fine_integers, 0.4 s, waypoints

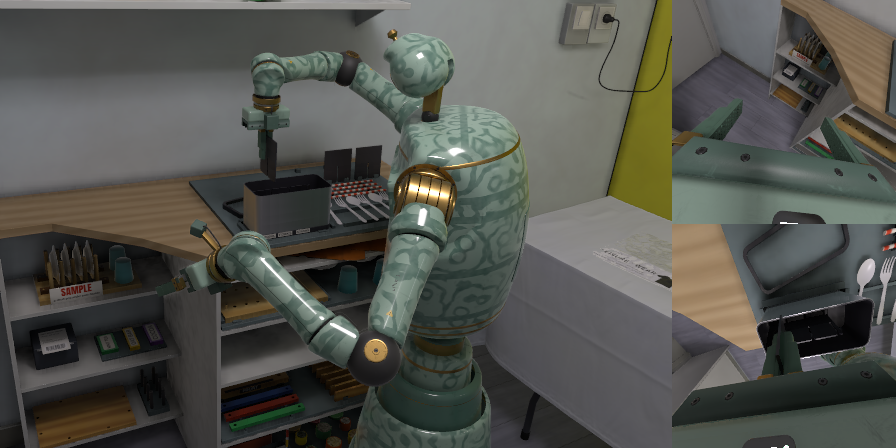R 495 -168 210, 1 0 -100, -80 -60 -1, 2. L 535 298 92, 71 -41 -57, -49 -87 1, 110. Base. Camera 103 1429 782, 11 -90 -42, -99 -15 7
49473,-16811,20957,-28067,14046,-99,250,53469,29848,9241,24986,-6536,13108,11000,0,0,0

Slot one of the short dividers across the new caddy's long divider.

49105,-15415,20511,-28986,12144,43,0,53468,29854,9242,24985,-6535,13109,11000,-4,-2,2
